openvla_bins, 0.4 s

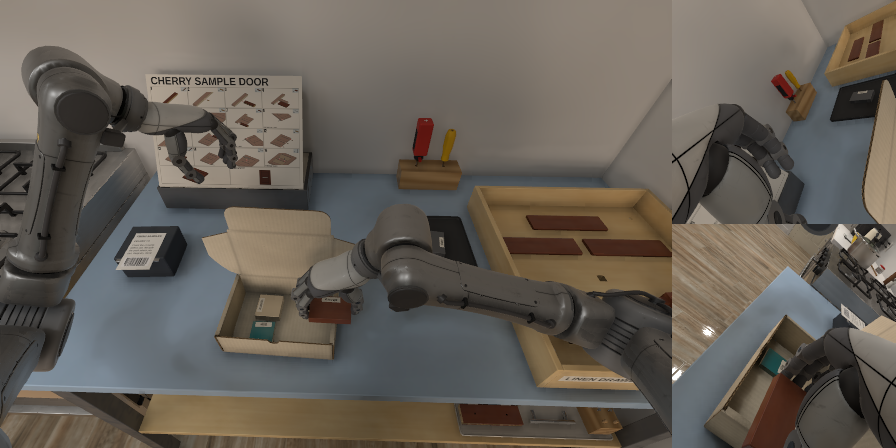R -10 165 614, 1 68 74, -100 -3 4, 75, tips 11 6 134, 25 97 135, 7 97 135, -11 98 131. L -225 -103 594, 12 62 77, -75 57 -34, 45, tips 14 -20 134, 25 -81 135, 6 -81 135, -11 -82 131. Base. Camera 670, 0 -71 -70

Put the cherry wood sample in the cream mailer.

81 131 131 128 129 128 148 128 128 128 128 128 128 128 128 128 128 128 128 127 128 128 128 128 128 109 128 128 128 128 128 128 128 128 128 128 128 128 128 128 128
